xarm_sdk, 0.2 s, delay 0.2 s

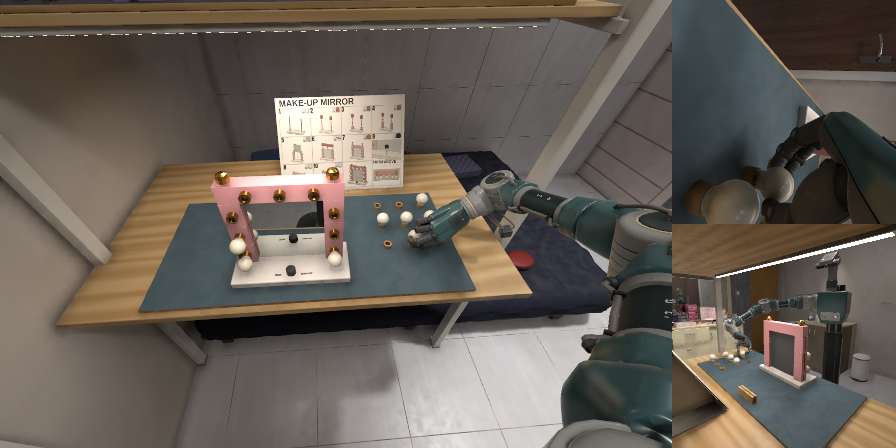R 540 -381 53, 58 41 -70, -58 81 -1, 27, tips 15 23 124, 24 64 125, 7 65 125, -10 40 63, -21 40 57. Base. Head -17 45. Camera 131 -30 591, 68 -21 -71, -29 -96 0
arm.set_servo_cartesian([540.0, -381.0, 52.6, -179.5, 45.2, -143.9])
arm.set_gripper_position(236)
arm.move_thumb(15.1, 23.1, 124.4)
arm.move_index(24.2, 64.4, 125.2)
arm.move_middle(6.7, 65.2, 125.1)
arm.move_ring(-9.8, 40.3, 62.9)
arm.move_little(-20.9, 39.9, 56.9)
base.move(0.0, 0.0, 0.0)
head.move(-17.2, 44.7)

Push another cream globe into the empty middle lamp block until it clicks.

arm.set_servo_cartesian([533.7, -366.7, 92.2, -177.2, 39.6, -134.1])
arm.set_gripper_position(103)
arm.move_thumb(16.0, 36.9, 121.6)
arm.move_index(23.2, 58.1, 123.5)
arm.move_middle(6.0, 58.6, 123.0)
arm.move_ring(-9.7, 40.3, 59.5)
arm.move_little(-20.9, 40.4, 53.9)
base.move(0.1, 0.0, 0.0)
